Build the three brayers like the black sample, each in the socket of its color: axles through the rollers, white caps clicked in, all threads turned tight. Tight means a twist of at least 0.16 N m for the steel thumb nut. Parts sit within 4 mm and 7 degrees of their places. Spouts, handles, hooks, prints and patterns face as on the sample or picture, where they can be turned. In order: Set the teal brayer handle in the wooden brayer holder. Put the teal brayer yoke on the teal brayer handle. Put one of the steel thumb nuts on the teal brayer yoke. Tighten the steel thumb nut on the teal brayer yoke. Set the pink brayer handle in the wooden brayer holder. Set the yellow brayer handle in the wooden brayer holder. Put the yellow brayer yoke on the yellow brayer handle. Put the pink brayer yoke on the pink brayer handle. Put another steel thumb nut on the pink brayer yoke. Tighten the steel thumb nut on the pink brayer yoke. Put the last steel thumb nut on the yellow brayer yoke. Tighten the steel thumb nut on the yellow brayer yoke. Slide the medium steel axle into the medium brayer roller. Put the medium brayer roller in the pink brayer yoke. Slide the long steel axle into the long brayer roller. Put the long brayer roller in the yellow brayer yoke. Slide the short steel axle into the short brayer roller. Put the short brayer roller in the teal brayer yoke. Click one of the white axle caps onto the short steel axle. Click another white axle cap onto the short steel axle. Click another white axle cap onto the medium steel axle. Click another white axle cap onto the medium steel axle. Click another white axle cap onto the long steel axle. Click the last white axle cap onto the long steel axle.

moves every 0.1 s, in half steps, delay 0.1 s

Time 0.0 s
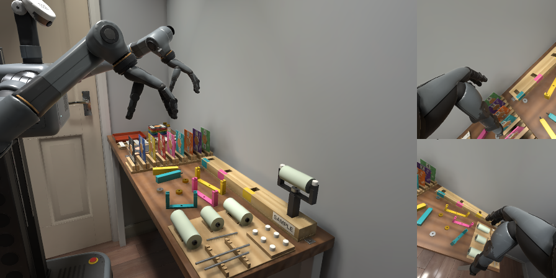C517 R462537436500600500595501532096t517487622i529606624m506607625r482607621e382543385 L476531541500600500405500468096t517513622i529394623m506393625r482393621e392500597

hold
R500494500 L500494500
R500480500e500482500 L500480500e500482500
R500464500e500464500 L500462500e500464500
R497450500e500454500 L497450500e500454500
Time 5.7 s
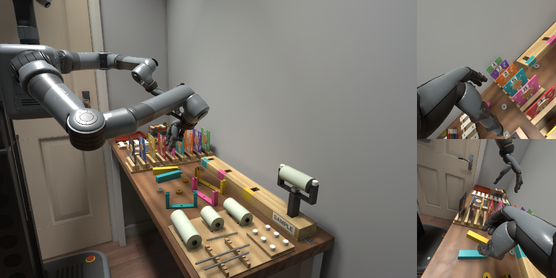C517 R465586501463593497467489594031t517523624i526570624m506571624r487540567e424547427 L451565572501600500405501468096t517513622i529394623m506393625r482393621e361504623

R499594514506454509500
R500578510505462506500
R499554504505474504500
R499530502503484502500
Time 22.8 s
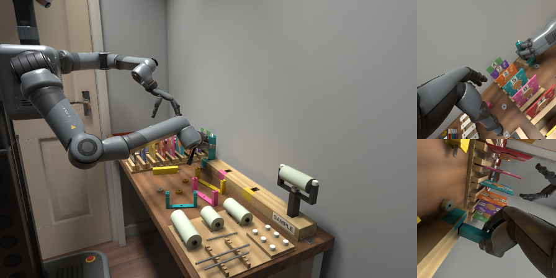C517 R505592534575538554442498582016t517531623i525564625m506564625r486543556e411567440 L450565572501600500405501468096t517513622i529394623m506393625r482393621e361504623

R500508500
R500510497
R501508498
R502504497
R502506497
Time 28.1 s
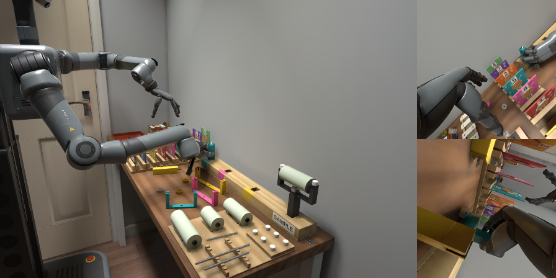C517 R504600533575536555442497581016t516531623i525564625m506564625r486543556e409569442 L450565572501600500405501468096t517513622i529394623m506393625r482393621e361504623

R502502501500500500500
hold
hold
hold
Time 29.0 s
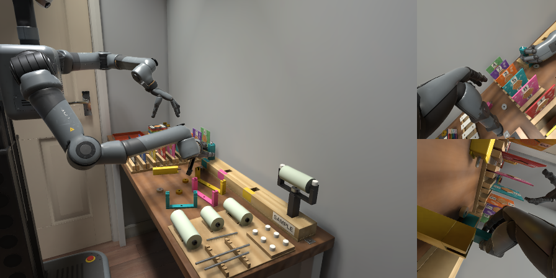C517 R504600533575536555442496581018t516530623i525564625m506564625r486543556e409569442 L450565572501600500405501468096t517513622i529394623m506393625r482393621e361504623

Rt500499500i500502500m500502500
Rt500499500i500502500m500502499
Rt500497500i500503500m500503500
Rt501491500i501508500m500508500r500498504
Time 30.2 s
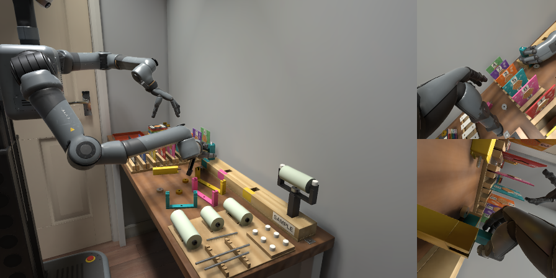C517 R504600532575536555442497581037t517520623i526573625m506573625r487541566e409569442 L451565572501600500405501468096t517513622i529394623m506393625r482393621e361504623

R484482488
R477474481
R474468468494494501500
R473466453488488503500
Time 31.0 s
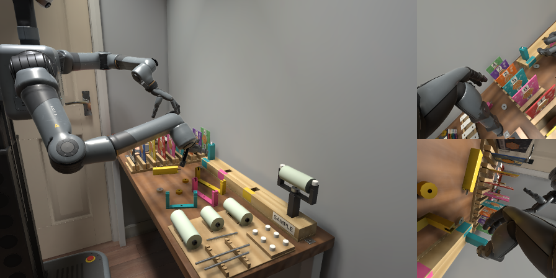C517 R492590511563550560428508569040t517519623i526575625m506575625r487541566e406561422 L451565572501600500405501468096t517513622i529394623m506393625r482393621e361504623

R465492395468470506500
R467494396470470508500
R465498398469468509500
R467498396469468509500
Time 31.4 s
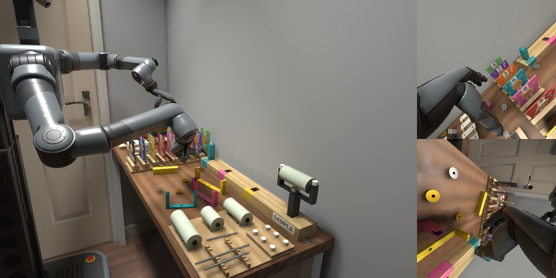C517 R484589489547566558414518548040t517519623i526575625m506575625r487541566e407551411 L451565572501600500405501468096t517513622i529394623m506393625r482393621e361504623

R467502396469470509500
R465504398467470508500
R464506400467470508500e502448470
R464510400470470508500
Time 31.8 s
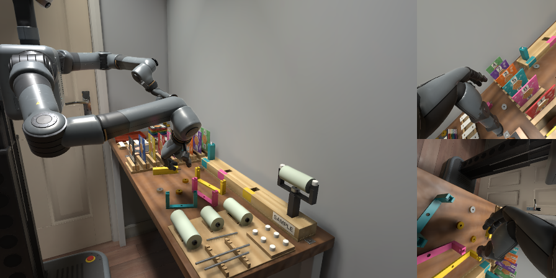C517 R476590467531581549405522523040t517519623i526575625m506575625r487541566e407540404 L451565572501600500405501468096t517513622i529394623m506393625r482393621e361504623

R468520405470470508500
R471526417471472509500
R479524437478480506500
R487520461485486504500
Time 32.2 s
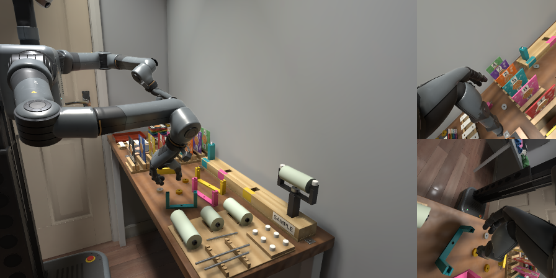C517 R470595449518591538402519501040t517519623i526575625m506575625r487541566e406534400 L451565572501600500405501468096t517513622i529394623m506393625r482393621e361504623

R491512481
R496502495497498500500
R500500500
hold
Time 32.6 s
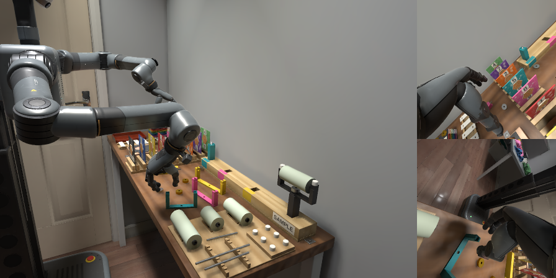C517 R469597447516592535402519497040t517519623i526575625m506575625r487541566e406534400 L451565572501600500405501468096t517513622i529394623m506393625r482393621e361504623

R500502500
R500506500
R500514500
R500524500
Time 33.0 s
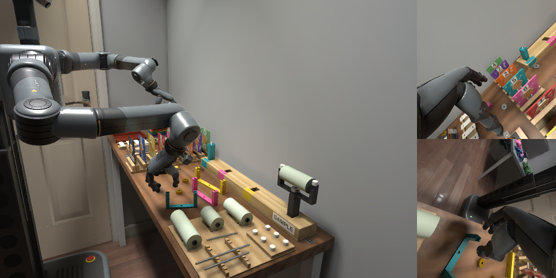C517 R469598447516592535402519497040t517519623i526575625m506575625r487541566e406535400 L451565572501600500405501468096t517513622i529394623m506393625r482393621e361504623

R500532500498500499500
R502534501
R502532501
R500524500
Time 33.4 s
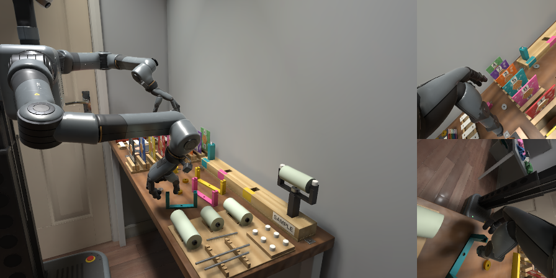C517 R469605447517592534402519497040t517519623i526575625m506575625r487541566e407538402 L451565572501600500405501468096t517513622i529394623m506393625r482393621e361504623

R498514499
R500506500
hold
hold
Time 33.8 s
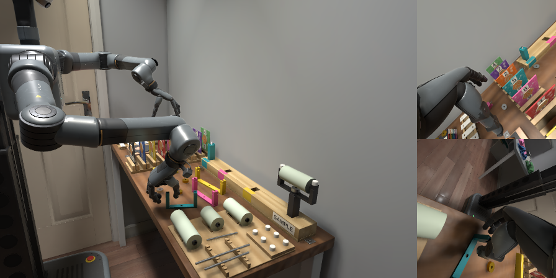C517 R469607447517592534402519497040t517519623i526575625m506575625r487541566e407539403 L451565572501600500405501468096t517513622i529394623m506393625r482393621e361504623

hold
Rt500505500i499494500m500495500
hold
Rt500505500i499494500m500495500
Rt500504500i499494500m500494500
Rt500504500i499494500m500494500
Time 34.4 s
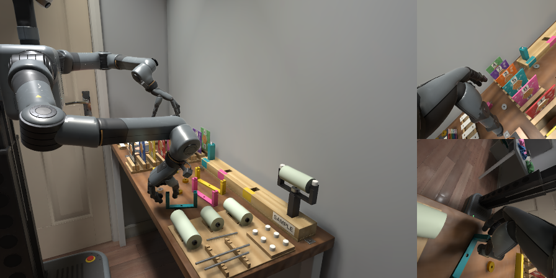C517 R469607447517592534402519497030t517523623i526569625m506570625r487541566e406539403 L451565572501600500405501468096t517513622i529394623m506393625r482393621e361504623

Ri499494500m500494500
Rt500504500i499493499m500494499
Rt500504500i499493500m500494500
Rt500504500i499494500m500495500
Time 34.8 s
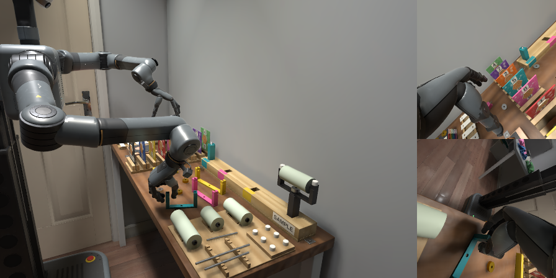C517 R469607447517592534402519497018t517527623i525561625m506562624r487541566e407539402 L451565572501600500405501468096t517513622i529394623m506393625r482393621e361504623

Rt500504500i500495500m500495500
Rt500504500i499494500m500495500
Rt500499500i500498500m500495500
Rt501504499i500497499m500499499
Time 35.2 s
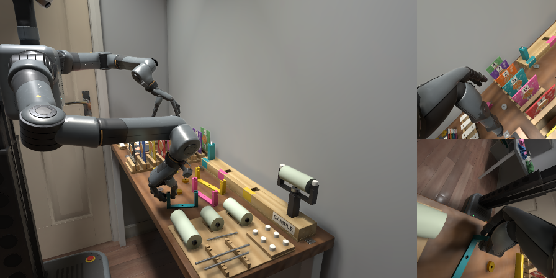C517 R469607447517592534402519497010t516530624i524556626m506557625r487541566e407539402 L451565572501600500405501468096t517513622i529394623m506393625r482393621e361504623

Rt501512496i500494497m500497497r500500498
Rt502520494i499491496m500494496r500500497
Rt502521493i499490496m500492496
Rr500500497
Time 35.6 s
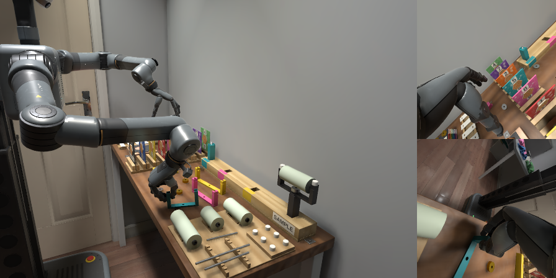C517 R469607447517592534402519497008t516532623i524555625m506556624r487541564e407539402 L451565572501600500405501468096t517513622i529394623m506393625r482393621e361504623

Rt502518494i499489496r500500497
hold
Rr500500497
hold
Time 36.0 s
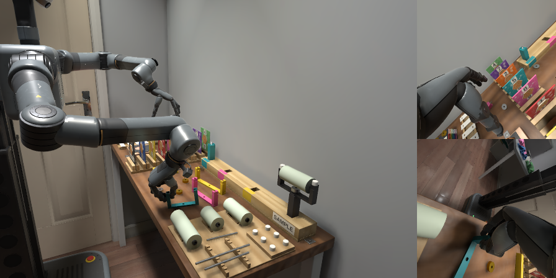C517 R469607447517592534402519497007t516532623i524556625m506556624r487541561e407539403 L451565572501600500405501468096t517513622i529394623m506393625r482393621e361504623

R500496500
R500490500r500501498
R501474506500504500500
R503454512500510500500
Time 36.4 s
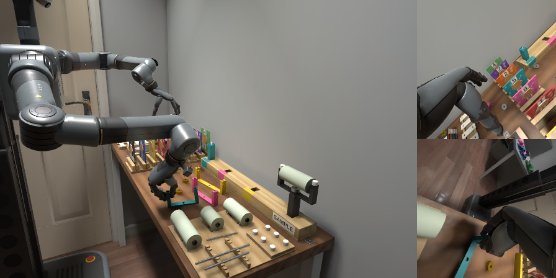C517 R469605447517592534402519498007t516532623i524556625m506556624r487541558e406538402 L451565572501600500405501468096t517513622i529394623m506393625r482393621e361504623

R507440528498516499500r500501498
R513432547500524500500
R518432563500528500500
R523438576500530500500
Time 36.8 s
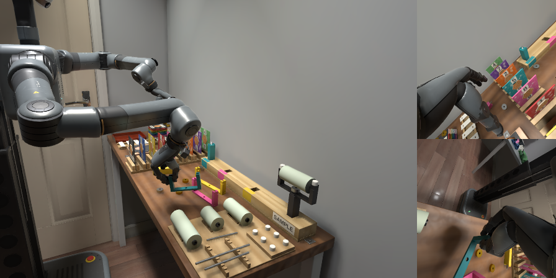C517 R472591456523593530403520514007t516532623i524556625m506556624r486542556e409535402 L451565572501600500405501468096t517513622i529394623m506393625r482393621e361504623

R525448588502532501500
R526454593502532501500
R528462594500532500500
R529466596501532498500
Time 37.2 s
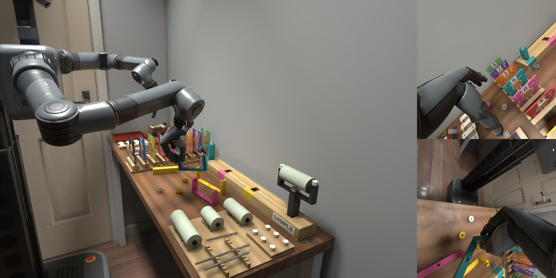C517 R478581475529593524409519536007t516532623i524556625m506556624r486542556e416537409 L451565572501600500405501468096t517513622i529394623m506393625r482393621e361504623

R529470596501532498500
R528472597500532500500
R530476598500532500500
R530478601501530498500
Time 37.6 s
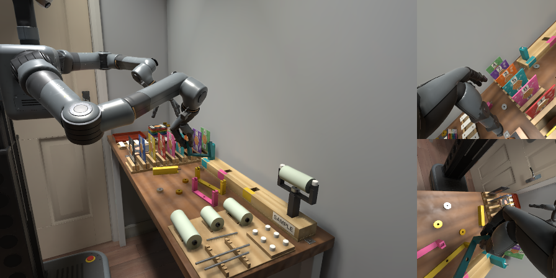C517 R485575496534593516420520556007t516532623i524556625m506556624r486542556e425540421 L451565572501600500405501468096t517513622i529394623m506393625r482393621e361504623

R530480601501530498500
R530482598501532498500
R530486598501532498500
R530488601501532498500
